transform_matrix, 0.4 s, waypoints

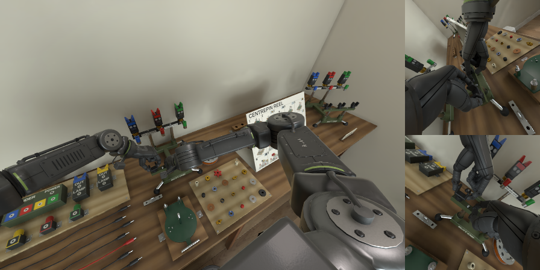R 475 -113 949, -4 12 -99, 100 2 -4, 0, tips 28 66 79, 24 95 100, 5 33 54, -8 32 49, -18 31 46. L 527 -50 971, -11 -1 -99, -7 100 0, 14, tips 13 -21 104, 13 -59 105, 5 -38 53, -8 -35 48, -18 -34 43. Base. Head -30 43. Camera 126 -42 1475, 63 -37 -68, -51 -86 0
right matrix: -0.011 0.999 -0.042 0.475 0.992 0.016 0.122 -0.113 0.122 -0.040 -0.992 0.949; gripper: 0.000; thumb: 0.028 0.066 0.079; index: 0.024 0.095 0.100; middle: 0.005 0.033 0.054; ring: -0.008 0.032 0.049; little: -0.018 0.031 0.046
left matrix: -0.992 -0.070 -0.109 0.527 -0.070 0.998 -0.005 -0.050 0.109 0.003 -0.994 0.971; gripper: 0.014; thumb: 0.013 -0.021 0.104; index: 0.013 -0.059 0.105; middle: 0.005 -0.038 0.053; ring: -0.008 -0.035 0.048; little: -0.018 -0.034 0.043
base: 0.000 0.000 0.000
head: -0.531 0.752

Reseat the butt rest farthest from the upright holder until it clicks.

right matrix: 0.030 0.970 -0.242 0.473 0.997 -0.011 0.079 -0.113 0.074 -0.243 -0.967 0.964; thumb: 0.028 0.067 0.080; index: 0.022 0.080 0.105; middle: 0.004 0.033 0.054; ring: -0.008 0.032 0.050; little: -0.018 0.032 0.046
left matrix: -0.992 -0.064 -0.104 0.528 -0.063 0.998 -0.013 -0.050 0.105 -0.006 -0.994 0.972; gripper: 0.001; thumb: 0.018 -0.059 0.085; index: 0.020 -0.021 0.085; ring: -0.008 -0.035 0.047
base: 0.000 0.000 -0.001
head: -0.530 0.752
